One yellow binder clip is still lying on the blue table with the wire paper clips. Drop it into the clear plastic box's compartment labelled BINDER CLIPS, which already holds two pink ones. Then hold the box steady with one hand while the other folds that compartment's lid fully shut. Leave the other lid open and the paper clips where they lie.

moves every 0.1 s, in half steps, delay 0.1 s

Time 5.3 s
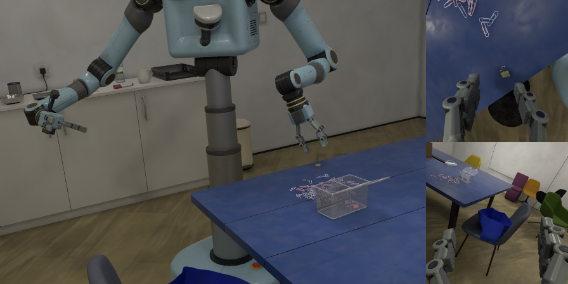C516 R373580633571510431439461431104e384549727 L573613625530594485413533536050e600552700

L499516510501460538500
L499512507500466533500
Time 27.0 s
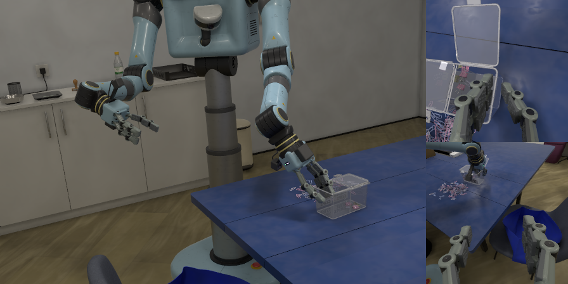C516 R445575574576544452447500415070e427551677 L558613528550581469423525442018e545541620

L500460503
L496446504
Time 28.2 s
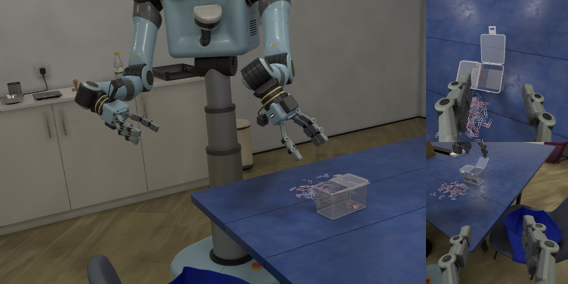C516 R445575574576544452447500415070e427551677 L551583533549581469422525442070e546548627

hold
hold
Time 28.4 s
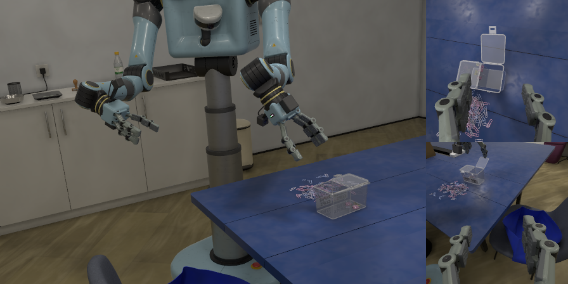C516 R445575574576544452447500415070e427551677 L551583533549581469422525442070e546548627

hold
hold
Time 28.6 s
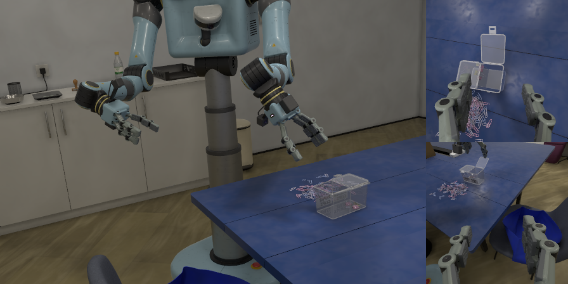C516 R445575574576544452447500415070e427551677 L551583533549581469422525442070e546548627

hold
hold
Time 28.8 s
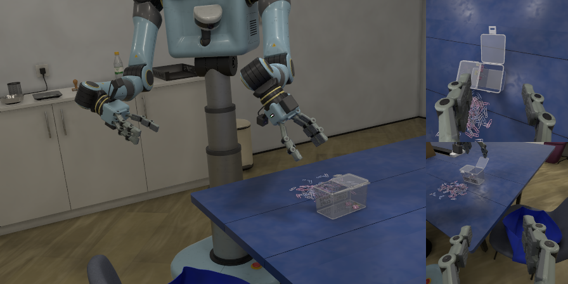C516 R445575574576544452447500415070e427551677 L551583533549581469422525442070e546548627

hold
hold
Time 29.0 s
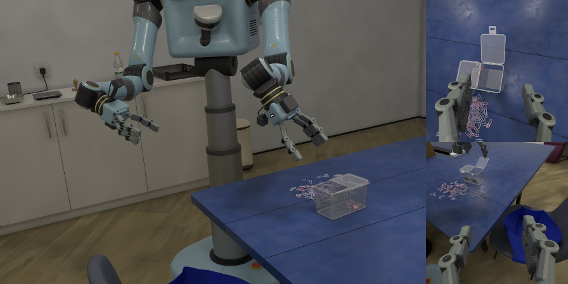C516 R445575574576544452447500415070e427551677 L551583533549581469422525442070e546548627

done
